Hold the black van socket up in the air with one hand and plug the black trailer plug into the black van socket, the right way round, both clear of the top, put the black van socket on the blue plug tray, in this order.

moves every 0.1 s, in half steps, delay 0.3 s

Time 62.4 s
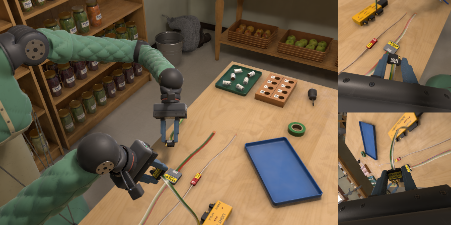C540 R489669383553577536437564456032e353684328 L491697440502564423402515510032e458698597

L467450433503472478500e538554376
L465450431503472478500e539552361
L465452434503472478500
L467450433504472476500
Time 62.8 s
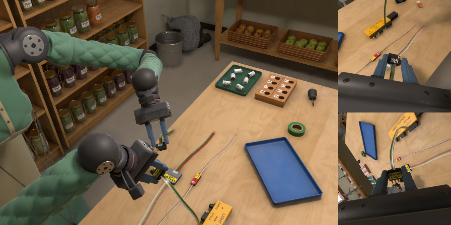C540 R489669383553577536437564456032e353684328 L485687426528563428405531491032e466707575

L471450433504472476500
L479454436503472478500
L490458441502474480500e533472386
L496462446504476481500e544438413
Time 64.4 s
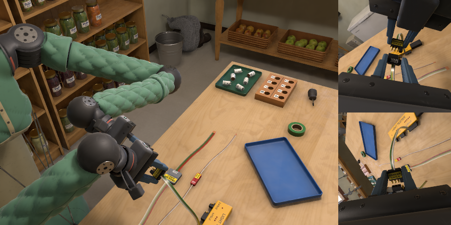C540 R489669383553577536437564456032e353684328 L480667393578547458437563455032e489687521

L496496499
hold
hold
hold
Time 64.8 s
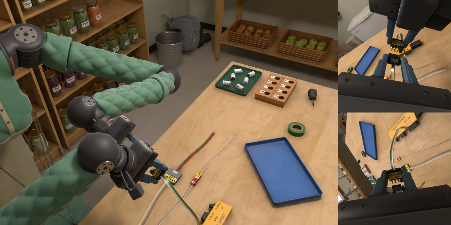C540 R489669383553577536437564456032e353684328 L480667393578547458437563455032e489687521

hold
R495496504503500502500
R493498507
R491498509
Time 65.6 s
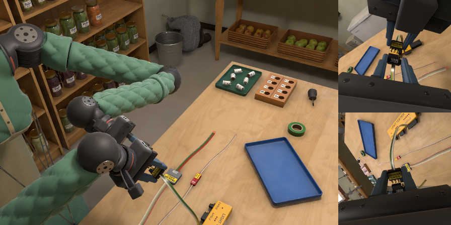C540 R488669385552577537436564457032e353684328 L480667393578547458437563455032e489687521

R490496510 L500498497
R491496509502498501500 L502498494e502498504
R490496510 L504496491498502499500e502494504
R489496512 L507498490e501496506
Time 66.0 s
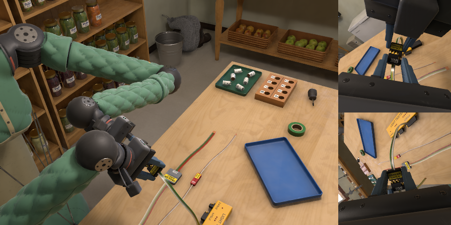C540 R486669386552577537436564457032e353685328 L480667393578546458438564455032e489687521

R488496514502496501500 L506498492498504499500e499498504
R491494513498490499500 L505496493502508501500e504486512
R495494511497488498500 L503496495505508503500e509476516
R493496510502498501500 L503496495498500499500e508472506
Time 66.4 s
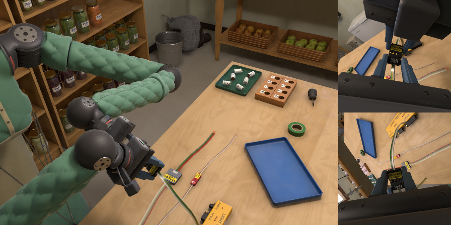C540 R486669386552577537436564458032e352685328 L480667393578546457438564455032e489685521

R490498508508508506500 L502498494492490494500e508474496
R491496509503500502500 L500498493497498498500e511464508
R494494508495490497500 L502496494505510503500e511454520
R493496510500496500500 L502498497500504500500
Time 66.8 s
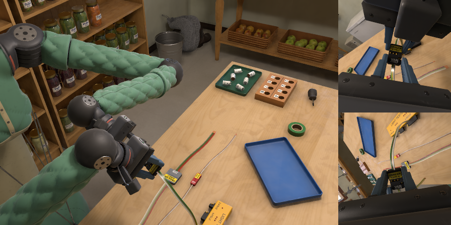C540 R486669387552577537436564458033e352685328 L480667393578546458438564454032e491679522

R491496509507506505500 L502496494492492494500e504482491
R491496509503500502500 L503498492497500498500e506466502
R493494510498490496500 L503496492505510503500e506468516
R492496511500496500500 L502498497500502500500e500494503
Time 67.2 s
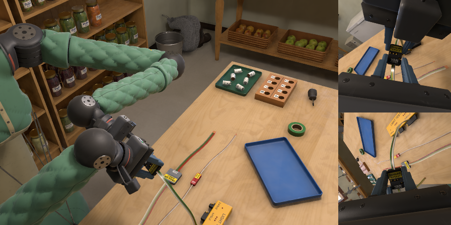C540 R485669387552577537436564457033e352685328 L480667393578545457438564454032e493672524

R490496510507506505500 L502496494493492495500
R493496507503500502500 L503496492497500498500
R496494509498490496500 L505496493503510502500
R495496511500496500500 L503498495500502500500
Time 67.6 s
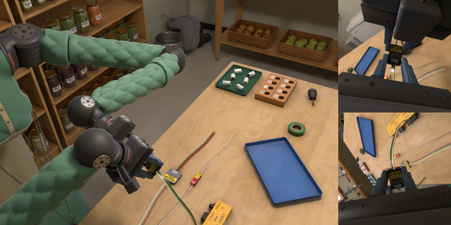C540 R485669388552577537436564457033e352685328 L479667393578546458438564454032e494668524

R490496510507506505500 L501496496493492495500
R490494508504498501500 L500496493497500498500
R494494508498490496500 L505496493503510502500
R495496511500496500500 L505498496500502500500
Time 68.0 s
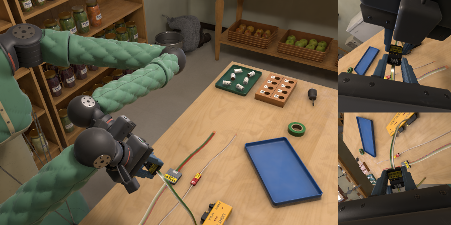C540 R485669388552577537436564457033e352685328 L480667393578546458438564454032e494668524

R491496509507506505500 L503498495493492495500
R490496508503500502500 L502498494497498498500
R494494508498490496500 L503496492503510502500
R493494510500496500500 L503496495500502500500
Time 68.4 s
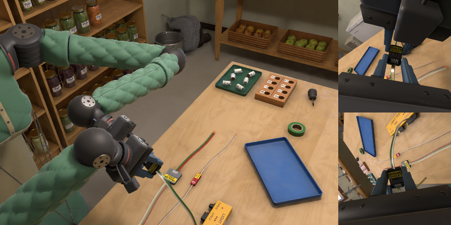C540 R485669388552577537436564457033e352685328 L480667393578546457438564454032e494668524

R491494509507506505500 L503496495493492495500
R491494509503500502500 L502498494497498498500
R494494508498490496500 L503498495503510502500
R493494510500496500500 L503496495500502500500
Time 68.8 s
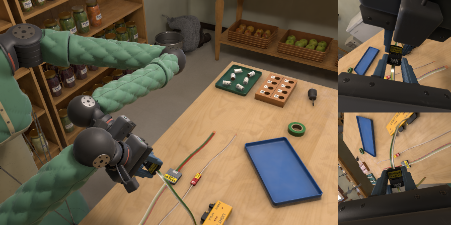C540 R485669388552577537436564457033e352685327 L480667393578546457438564454032e494668524

R491496509507506505500 L503496495493492495500
R493496507503500502500 L503498492498500499500
R494496508497490498500 L503498492505510503500
R493494510500496500500 L503496495500502500500
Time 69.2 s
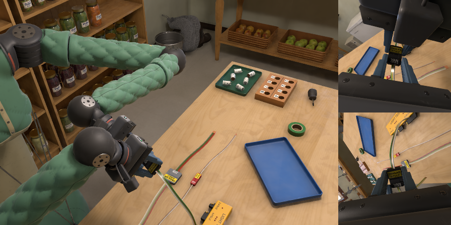C540 R485669388552577537436564457032e352685327 L480667393578546457438563454032e494668524

R490494510507506505500 L501496496493492493500
R491496509504500501500 L502498494496498495500
R494496508500492497500 L503498495503506502500
R495494507498494499500 L502496497503504502500
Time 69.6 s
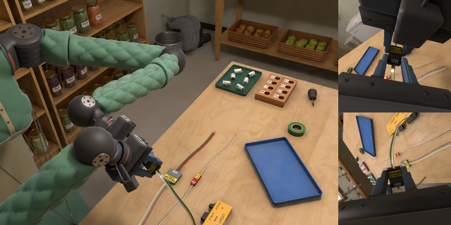C540 R484669389552577537436564457033e352685327 L480667393578546457438564454032e494668524

R495494504502502501500 L498496499498498499500e501500498
R497496500502504501500 L496496502497496498500
R500496497 L495496504
R501496496500502500500 L495496504500498500500
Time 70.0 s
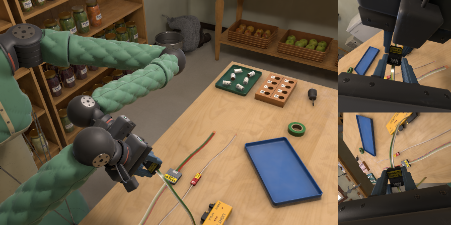C540 R484669389552577537437564456032e352685327 L480667393577547457437564456032e494667525

hold
hold
hold
L494496501
R498494496501502498540 L496496499
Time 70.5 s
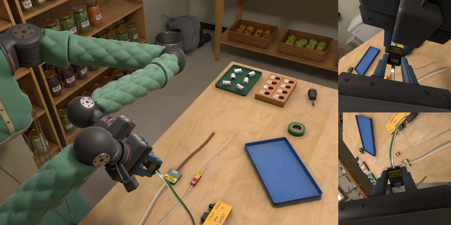C540 R485669389551577538436564457032e352685328 L480667393578546457437564455032e494667525

R498494499501502498540 L497496500
R498496499500502500540 L497496500
R497498500500502500540
R497496500500500500537
R496496499500500500500
R497494498
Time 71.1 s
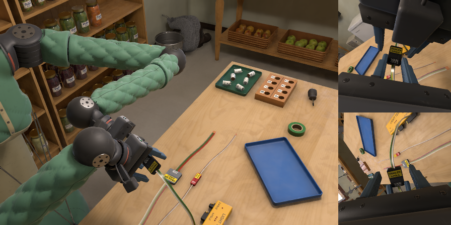C540 R485669389552577537436564457084e352685328 L480667393578546458438564455032e494667524

R494482488
R488466475 L500498500
R483450461e496486492 L520498507496500502500
R482440456 L544498514495502504500
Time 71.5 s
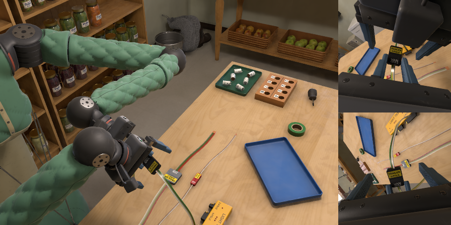C540 R485668388552577537436564457110e352684327 L480667393578546458438564455032e494667524

R481436455 L570500522494502508500
R481442457 L586502526492500511500
R483448459 L595502528489500512500
R485456465 L600500528489502512500
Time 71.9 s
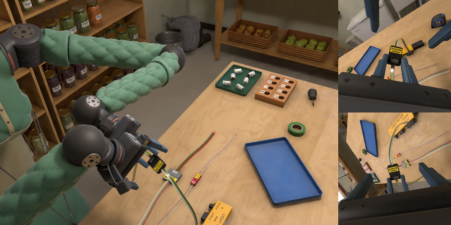C540 R482660381552577537436564457110e351680325 L485668394577547457437562454032e494667530

R488466475 L600500528490502510500e490488564
R490474483 L601500530490500510500
R494486491 L601498530491500513500
L601500530491502513500
